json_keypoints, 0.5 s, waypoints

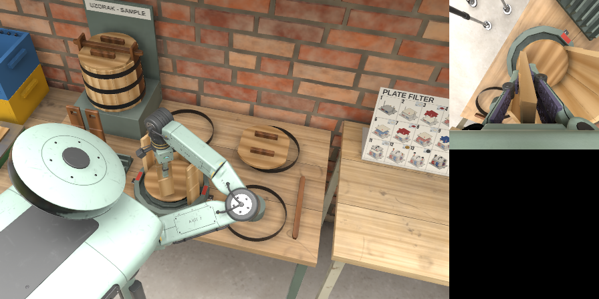R 513 99 220, 1 3 -100, 53 85 2, 14. Base. Camera -174 -586 1423, 56 36 -75, 57 -82 3
{"arm": {"points": [512.4, 96.3, 340.1, 504.2, 84.7, 219.7, 522.2, 113.9, 220.5]}, "base": [0.0, 0.0, 0.000]}

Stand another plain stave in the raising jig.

{"arm": {"points": [526.4, 46.4, 329.3, 521.8, 39.9, 209.1, 531.9, 57.1, 209.4]}}
